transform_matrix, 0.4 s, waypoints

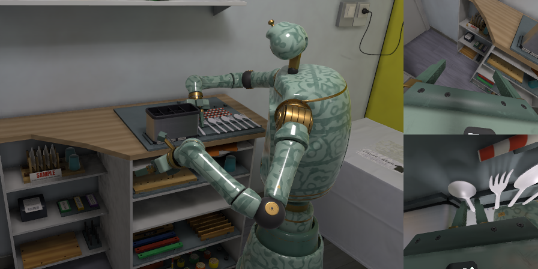R 452 -234 34, -26 60 -76, -88 -47 -7, 19. L 535 299 93, 71 -41 -57, -49 -87 1, 110. Base. Camera 228 1472 782, 11 -90 -42, -99 -15 7
right matrix: 0.397 -0.879 -0.263 0.452 -0.649 -0.471 0.598 -0.234 -0.650 -0.067 -0.757 0.034; gripper: 0.019
left matrix: 0.496 -0.493 0.715 0.535 -0.274 -0.870 -0.411 0.299 0.824 0.008 -0.566 0.093; gripper: 0.110
base: 0.000 0.000 0.000

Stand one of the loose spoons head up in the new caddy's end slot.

right matrix: 0.396 -0.880 -0.263 0.452 -0.649 -0.471 0.598 -0.234 -0.650 -0.066 -0.757 0.036; gripper: 0.007
left matrix: 0.496 -0.493 0.714 0.535 -0.274 -0.870 -0.411 0.298 0.824 0.008 -0.566 0.093
base: -0.001 0.000 0.000
